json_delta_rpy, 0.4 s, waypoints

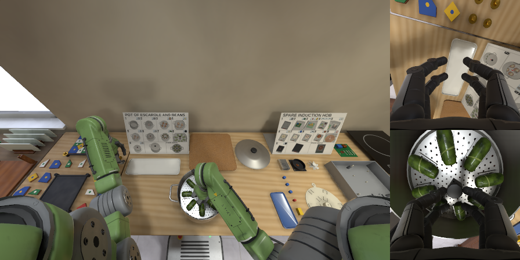R 284 -41 131, -1 0 -100, 61 -79 0, 29, tips 19 -23 147, 18 23 147, -18 20 146, -18 -19 146. L 453 407 190, 0 0 -100, 98 21 0, 29, tips 19 22 146, 18 -23 146, -18 -22 146, -18 22 146. Base. Head 0 49. Camera 110 1 824, 65 0 -76, 0 -100 0

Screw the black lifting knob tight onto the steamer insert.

{"right": {"position": {"x": -3.2, "y": 5.5, "z": -1.4}, "rotation": {"roll": -0.1, "pitch": 0.1, "yaw": -19.8}, "grip": 0.09, "thumb": {"thumb_x": 0.0, "thumb_y": 20.9, "thumb_z": -7.4}, "index": {"index_x": 0.0, "index_y": -27.1, "index_z": -11.4}, "middle": {"middle_x": 0.0, "middle_y": -23.0, "middle_z": -9.6}, "ring": {"ring_x": 0.0, "ring_y": 24.1, "ring_z": -10.6}}, "left": {"position": {"x": 0.0, "y": 0.1, "z": 0.1}, "rotation": {"roll": 0.1, "pitch": 0.1, "yaw": 0.0}, "thumb": {"thumb_x": 0.0, "thumb_y": 0.1, "thumb_z": 0.0}, "index": {"index_x": 0.0, "index_y": 0.2, "index_z": -0.1}, "middle": {"middle_x": 0.0, "middle_y": 0.3, "middle_z": -0.1}, "ring": {"ring_x": 0.0, "ring_y": -0.8, "ring_z": 0.0}}, "base": {"forward": -0.1, "left": 0.0, "turn_left": 0.0}, "head": {"pan": -0.2, "tilt": 0.0}}
